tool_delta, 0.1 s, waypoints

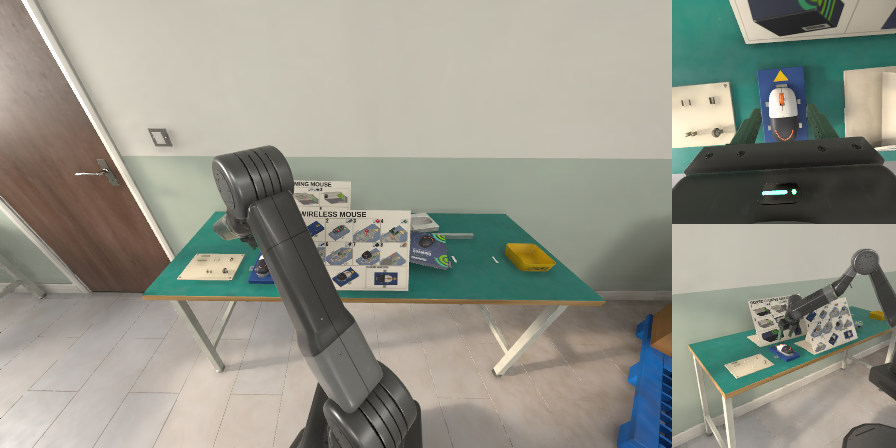R -284 574 677, 0 93 36, 100 0 -2, 66. Base. Head 14 34. Camera 687, 0 57 82, 100 0 0

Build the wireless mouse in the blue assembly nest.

R492522430500499500514 B500499500 E498500
